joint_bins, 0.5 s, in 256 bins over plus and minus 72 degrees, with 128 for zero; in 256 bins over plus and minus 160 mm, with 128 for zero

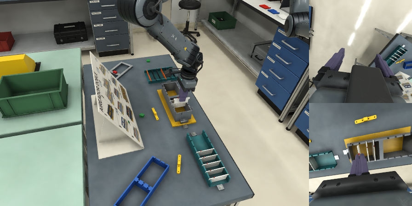R joints 35 73 -120 126 -16 -54 39, 61 -331 966, -4 -10 -99, -95 32 0, 2. L joints 25 -10 -42 87 22 -114 21, 461 -53 1154, 0 0 -100, 0 -100 0, 94. Torso joints 698. Base. Camera 625 -867 1631, -61 42 -67, 55 83 1

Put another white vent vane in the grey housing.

126 125 128 125 130 128 128 0 128 128 128 128 128 128 128 255 128 128 128 128
